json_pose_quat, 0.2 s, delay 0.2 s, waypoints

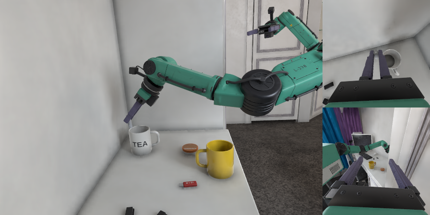R 453 -59 411, -19 98 -7, 98 19 -10, 80. L 566 573 158, 54 36 -76, 56 -83 0, 13. Camera -126 927 420, 78 -56 -29, -60 -79 -9
{"right": {"position": [0.453, -0.059, 0.411], "rotation": [0.548, -0.491, -0.542, -0.406], "gripper": 0.080}, "left": {"position": [0.566, 0.573, 0.158], "rotation": [0.102, -0.897, -0.275, -0.332], "gripper": 0.013}}

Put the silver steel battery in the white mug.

{"right": {"position": [0.453, -0.060, 0.411]}, "left": {"position": [0.587, 0.539, 0.155], "rotation": [0.088, -0.910, -0.271, -0.301], "gripper": 0.000}}
